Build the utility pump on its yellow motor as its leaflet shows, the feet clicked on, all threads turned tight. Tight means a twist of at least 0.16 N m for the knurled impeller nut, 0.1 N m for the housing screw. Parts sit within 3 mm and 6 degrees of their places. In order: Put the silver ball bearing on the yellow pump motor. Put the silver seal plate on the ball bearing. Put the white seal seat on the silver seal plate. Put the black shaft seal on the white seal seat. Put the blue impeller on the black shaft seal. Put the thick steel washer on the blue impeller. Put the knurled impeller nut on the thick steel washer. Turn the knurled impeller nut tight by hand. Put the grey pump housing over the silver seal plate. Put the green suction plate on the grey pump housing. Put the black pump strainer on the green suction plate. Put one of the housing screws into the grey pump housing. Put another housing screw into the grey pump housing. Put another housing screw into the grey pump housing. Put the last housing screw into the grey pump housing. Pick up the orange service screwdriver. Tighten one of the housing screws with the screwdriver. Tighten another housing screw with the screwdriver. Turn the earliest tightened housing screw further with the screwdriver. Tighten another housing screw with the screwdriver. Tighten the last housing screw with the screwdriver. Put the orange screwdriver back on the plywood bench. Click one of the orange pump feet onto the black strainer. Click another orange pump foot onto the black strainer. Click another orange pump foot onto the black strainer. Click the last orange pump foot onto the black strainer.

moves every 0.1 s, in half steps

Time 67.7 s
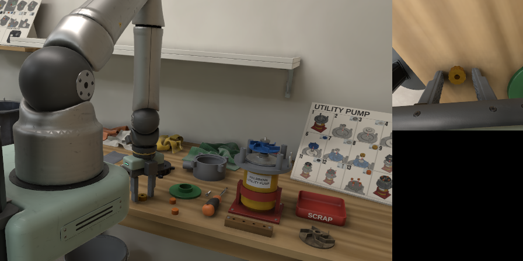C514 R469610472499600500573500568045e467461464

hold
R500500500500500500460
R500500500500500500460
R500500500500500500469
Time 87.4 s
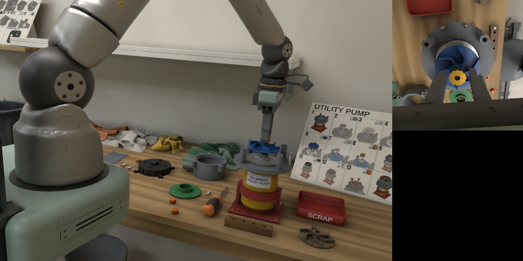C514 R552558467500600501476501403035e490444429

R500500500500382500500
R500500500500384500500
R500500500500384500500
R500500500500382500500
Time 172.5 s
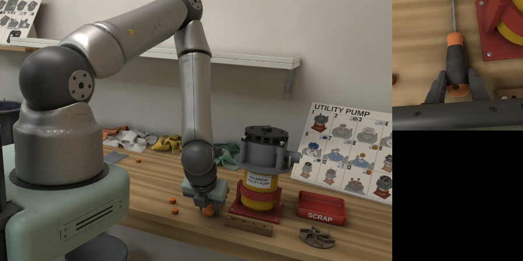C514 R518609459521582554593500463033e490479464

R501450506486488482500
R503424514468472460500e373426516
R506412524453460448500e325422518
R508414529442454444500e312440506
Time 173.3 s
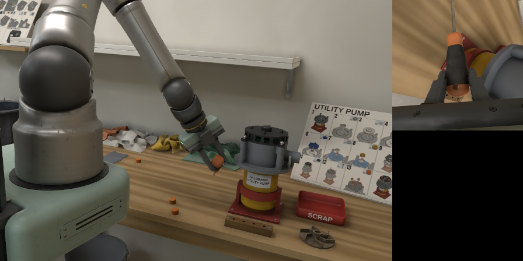C514 R523578469554583512574446539033e435458464

R533432560419456470500
R539430572419460474500
R540432583426466482500e559492497
R539442590434472489500
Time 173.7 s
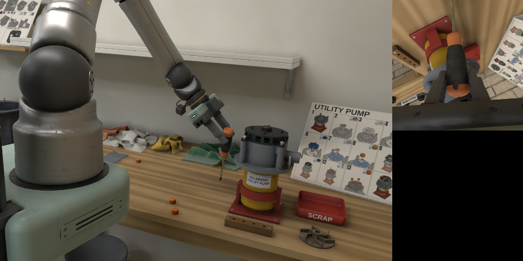C514 R531563485569571484547473584033e442452460

R522478574448480495500
R500524540465488498500
R489546514481494498500
R492540502492496497500
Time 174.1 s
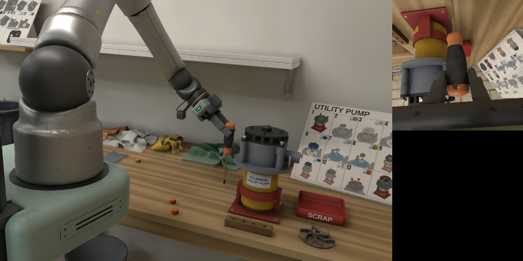C514 R532564495572563472537499593033e446462468

R497524499
hold
hold
hold
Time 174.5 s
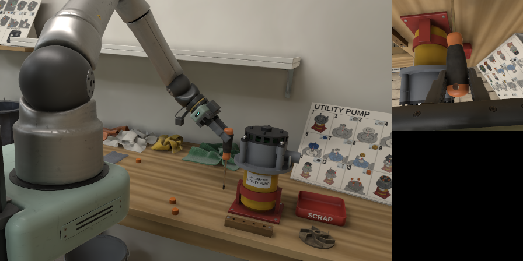C514 R532568495573562472536499593033e445464470

R499510498
R500518500501500502500
R498516501503500510500
R498518501506500520500
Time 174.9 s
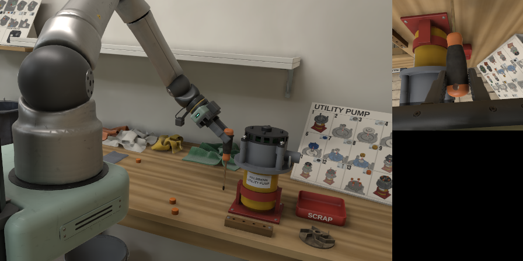C514 R532568495572564472536499593033e446464470

R497520499513500538500
R496522500519500555500
R497522499525502566500e624450427
R494520501525500570500e622466426
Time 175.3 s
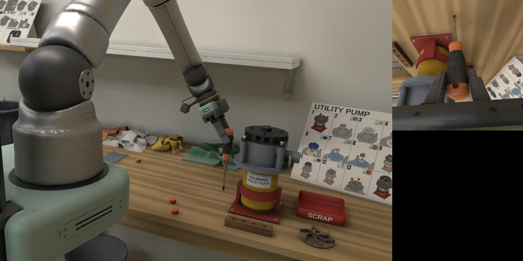C514 R532570495551583480537500593033e465454458

R492518502525500570500e624484427
R494514501525500566500e626502426
R496512502520500553500e604512440
R496510502515500537500e570516462
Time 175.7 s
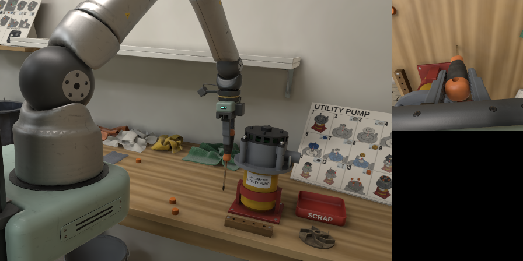C514 R531571496504600498537500593033e488452443

R495508503508500520497e537512481
R497508499504500507497
R497508499501500502497
R498508501499500503497
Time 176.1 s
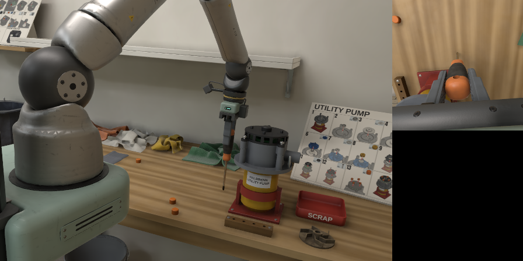C514 R530571496496600502537499593032e492453441

R500508500499500503497
hold
R499508498500500500497
hold
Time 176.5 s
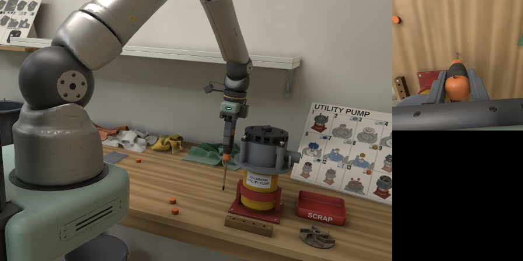C514 R530571496495600502537500593032e492453441

R500508500500500500497
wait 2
R502508499
R505508497
R509508495
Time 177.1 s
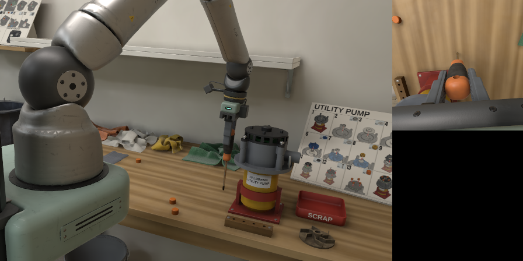C514 R531571496495600502536500593032e493453440

R509508495
R507508496
hold
hold
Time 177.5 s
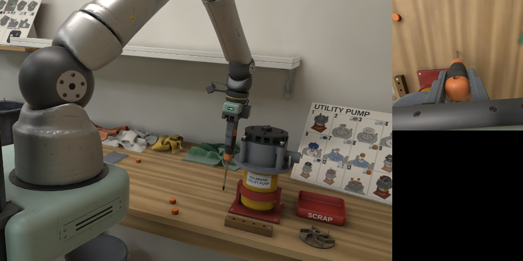C514 R532571496495600502536500593032e493453440

hold
R502508499500500500490
R502508499500500500490
R500506500499502498490
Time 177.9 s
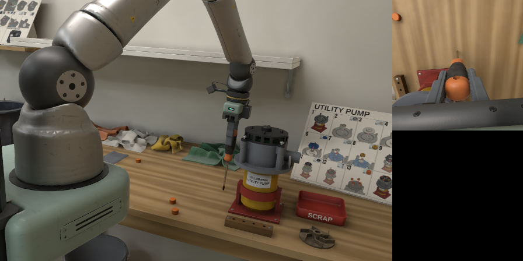C514 R532571495494600502536500593031e494453440

hold
hold
R502508499500500500500
hold
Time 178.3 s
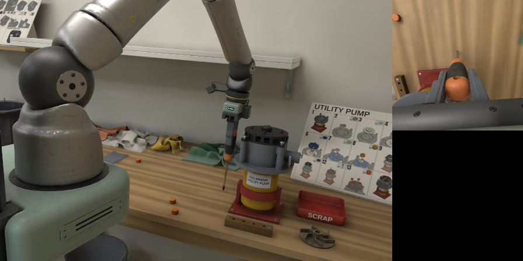C514 R532571496495600502537500593031e494453440

hold
R502488499
R502466499499498498500
R499428498500492500500
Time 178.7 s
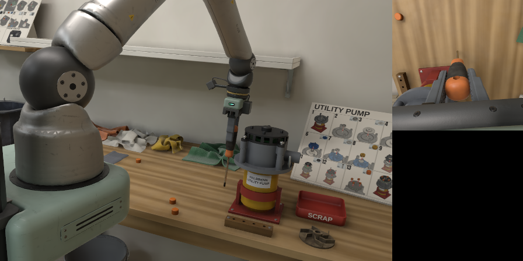C514 R532566495495600502535500593031e492452439

R500398500500484500500
R504384498501476497500
R504380498501472497500
R504380495499468498500
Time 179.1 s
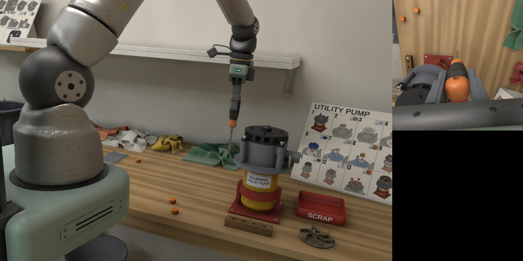C514 R533540495496600501518499598031e486443431

R506380495500466500500
R508380494502464499500
R511380490501464497500
R515384486499466498500
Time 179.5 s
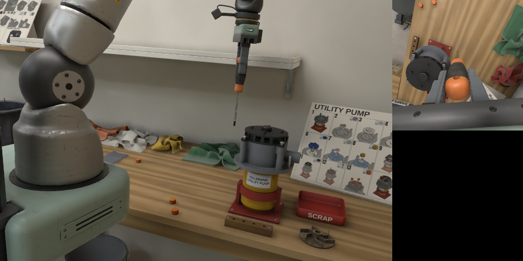C514 R535514493498600501490499600031e482437423

R522394477499468498500
R540434459499468498500
R552480444499472498500
R542532456500480500500
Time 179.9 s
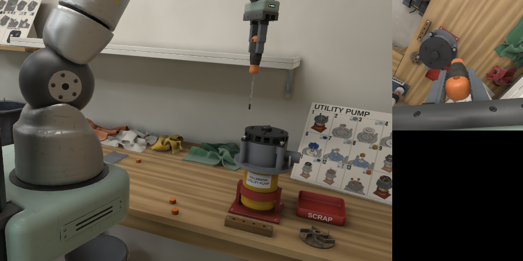C514 R544503484499600500469500595031e482435418

R520562478500486500500
R504558495
R502536499
R500514500
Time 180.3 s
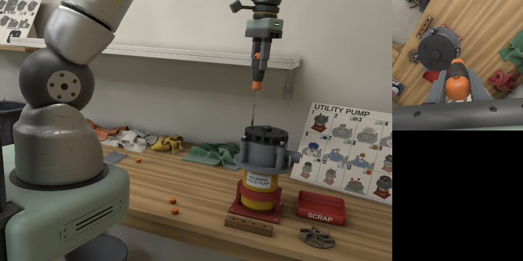C514 R545513482499600500464500593031e485436418

hold
R498500501500498500500
hold
R500500500
hold
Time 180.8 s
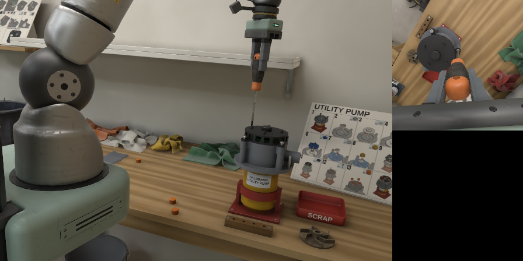C514 R545514482499600500463500593031e485436418

R502504499
R502510499502502499500
R502514499
R500514500
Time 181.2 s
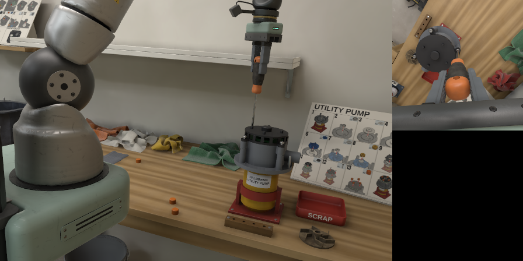C514 R545516482499600501464499593031e485436418

hold
hold
R501508502498548501500
R501508502500598500500
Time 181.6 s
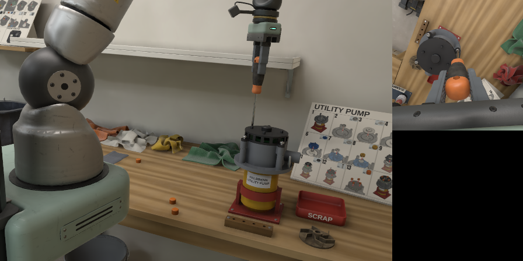C514 R545516482499600501488499599031e484436418

R499508503500616500500
R499508503500618500500
R502508504498618501500
R502508504500618500500
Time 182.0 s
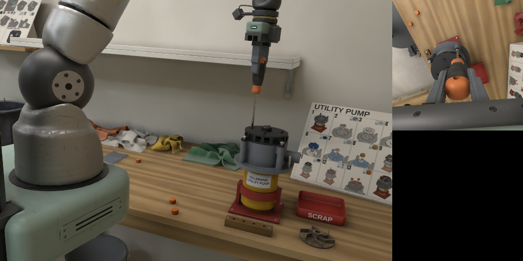C514 R545516483499600501569500572031e481436421

R502508504500618500500
R502508504500618500500
R504508503500620500500
R503508501500620500500e482500523
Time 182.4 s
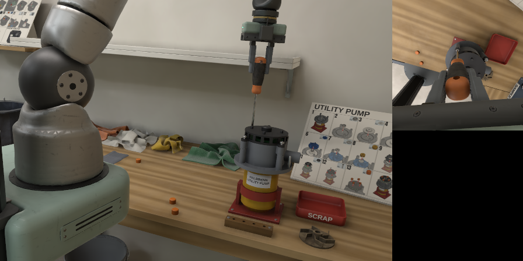C514 R545516483500600501600500492031e479436425

R503508501500618500500
R503508501499618498500
R503508501499618498500
R504508500499618498500
